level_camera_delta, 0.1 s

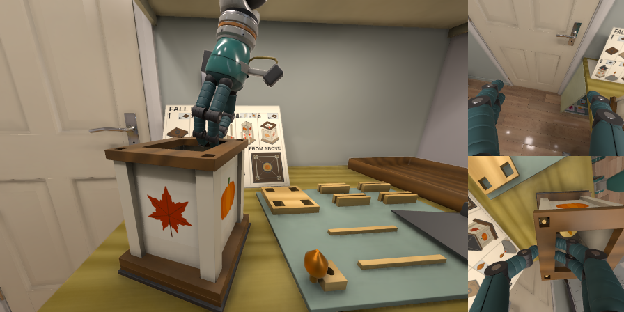R -35 37 278, -25 97 4, -29 -3 -96, 20, tips 0 -18 145, 12 19 146, -12 19 146. L -472 -102 117, -15 64 75, 98 -1 21, 126, tips 0 75 145, 12 -74 147, -12 -74 147. Base. Head 0 14. Camera 215, 0 24 97, 100 0 0

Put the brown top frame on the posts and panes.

R499501499500500500480t500506498i500494498m500494498 L500500500 B500500500
